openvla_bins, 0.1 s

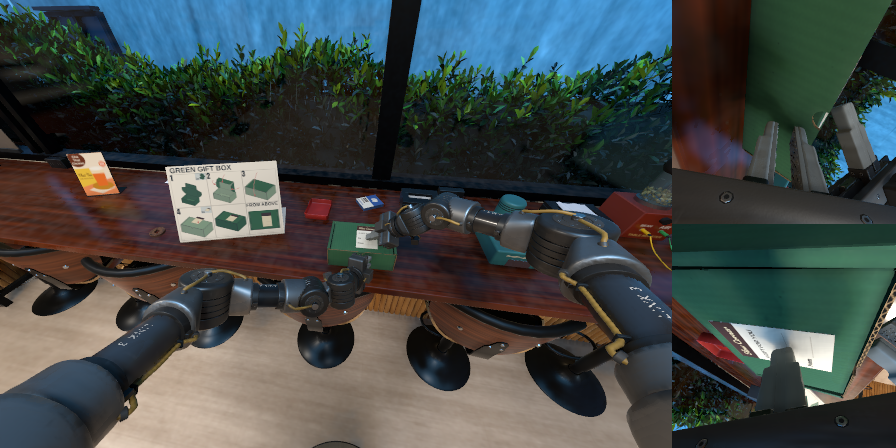R 121 46 801, -52 28 80, -13 91 -40, 0. L 108 129 764, 45 -21 87, 5 -96 -26, 14. Base. Head 0 40. Camera 652, 0 -77 -64

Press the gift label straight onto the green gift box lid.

127 131 124 128 128 128 0 128 128 128 128 128 128 33 128 128 128 128 128
